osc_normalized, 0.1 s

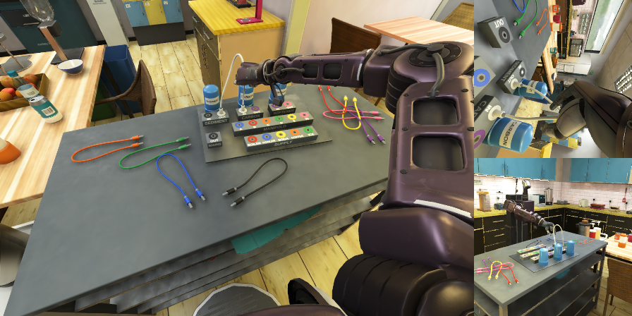R 682 -257 179, 74 -23 -63, 37 92 10, 16, tips 13 20 104, 13 59 105, 5 37 62, -9 34 55, -18 33 51. Base. Head -20 50. Camera 124 -29 506, 61 -22 -77, -34 -94 0

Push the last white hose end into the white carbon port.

[0.005, -0.003, 0.025, 0.000, 0.000, 0.000, 0.61, 0.000, 0.000, 0.000, 0.000, 0.000, 0.000, 0.000, 0.000, 0.000, 0.000, 0.000, 0.000, 0.000, 0.000, 0.000, 0.000, 0.000, 0.000, 0.000, 0.000]
